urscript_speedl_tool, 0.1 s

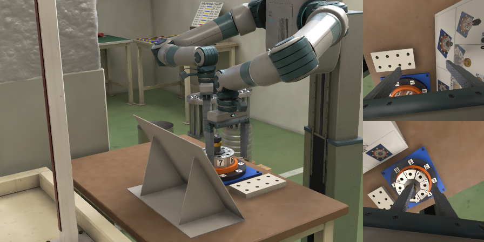R 80 552 1841, 0 100 0, 8 0 100, 56. L 132 587 1575, -1 100 1, -82 0 -58, 128. Base. Camera 725, -1 28 96, 100 3 0

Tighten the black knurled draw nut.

speedl(in_tool([0.116, 0.201, 0.047, 0.00, 0.00, 0.00]), a=5) # right
rq_move(144) # right
speedl(in_tool([0.000, 0.000, 0.000, 0.00, 0.00, 0.00]), a=5) # left
rq_move(0) # left
set_base([0.000, 0.000, 0.00])
